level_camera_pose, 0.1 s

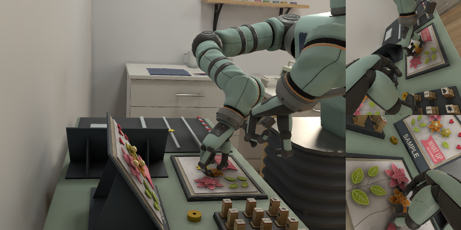R 109 338 769, 0 100 0, -78 0 -63, 11, tips 14 22 90, 15 54 91, 5 37 58. L 169 218 594, 0 100 0, 61 0 -79, 25, tips 13 -13 91, 13 -65 92, 6 -36 63. Base. Camera 1152, 1 26 97, 100 -5 0
R527585442500600500422500437011t500500500i500500500m500500500 L542554399500600500561500421025t500500500i500500500m500500500 B500500500

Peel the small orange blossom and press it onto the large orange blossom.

R527585442500600500423500437020t499494501i499509500m500500502 L542554399500600500561500421026
